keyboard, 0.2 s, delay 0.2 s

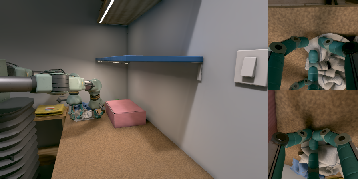R -241 372 1068, -1 93 36, -98 6 -18, 0, tips 0 -11 145, 5 3 143, -6 5 144. L -378 363 1030, 0 100 -3, -73 3 68, 20, tips 0 19 147, 15 -9 146, -15 -9 146. Base. Camera 385, 0 17 99, 100 -1 0

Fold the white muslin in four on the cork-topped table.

L> d1 s2 z12 thumb 0 1 0 index 1 -1 0 middle -1 -1 0
